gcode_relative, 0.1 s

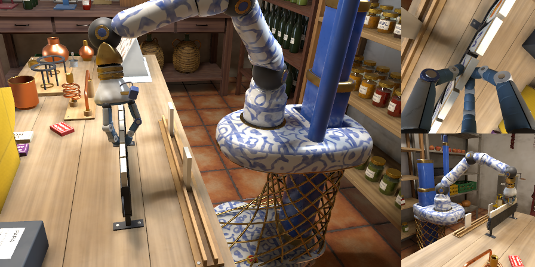R 541 240 158, -7 33 -94, 100 4 -6, 7, tips 0 -16 146, 6 7 143, -6 7 143. Base. Camera 518 970 577, -21 -85 -48, -98 21 5

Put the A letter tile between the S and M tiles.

G91 G1 X0.0 Y0.0 Z0.0 A0.0 B0.0 C0.0 S9.8
M100 (index) 0.3 1.2 0.0
M100 (middle) -0.2 1.2 0.1
